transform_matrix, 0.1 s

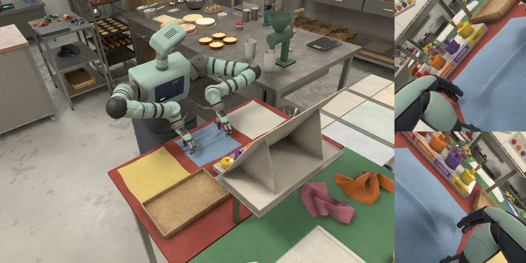R 457 -112 869, 4 0 -100, 100 -5 4, 57, tips 13 5 105, 18 75 106, 3 74 106. L 465 102 868, 3 0 -100, -100 5 -3, 58, tips 13 -5 105, 18 -75 106, 3 -75 105. Base. Camera 1391 -661 1828, -66 43 -62, 59 80 -7
right matrix: 0.050 0.998 0.037 0.457 0.999 -0.050 -0.001 -0.112 0.001 0.037 -0.999 0.869; gripper: 0.057; thumb: 0.013 0.005 0.105; index: 0.018 0.075 0.106; middle: 0.003 0.074 0.106
left matrix: -0.046 -0.998 0.032 0.465 -0.999 0.046 -0.003 0.102 0.002 -0.032 -0.999 0.868; gripper: 0.058; thumb: 0.013 -0.005 0.105; index: 0.018 -0.075 0.106; middle: 0.003 -0.075 0.105
base: 0.000 0.000 0.000

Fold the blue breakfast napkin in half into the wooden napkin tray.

right gripper: 0.081; thumb: 0.013 -0.010 0.103; index: 0.018 0.087 0.105; middle: 0.003 0.090 0.105
left matrix: -0.046 -0.998 0.032 0.465 -0.999 0.046 -0.003 0.102 0.001 -0.032 -0.999 0.867; gripper: 0.081; thumb: 0.013 0.010 0.103; index: 0.018 -0.087 0.105; middle: 0.003 -0.090 0.105
